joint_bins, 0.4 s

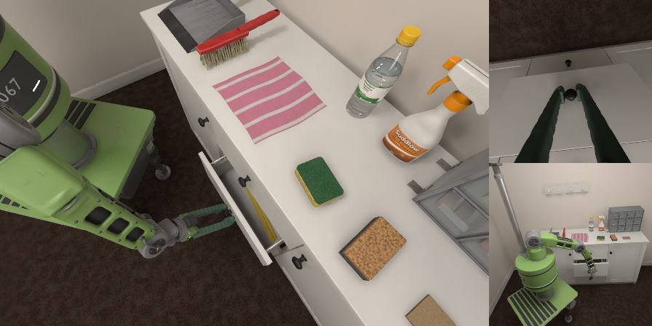R joints 27 109 55 -93 -38 25, 682 -95 424, 45 46 -76, -71 70 0, 31. Torso joints 14. Camera 806 -253 1271, -10 42 -90, 98 21 -1

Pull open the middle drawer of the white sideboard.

157 124 142 114 122 110 33 128
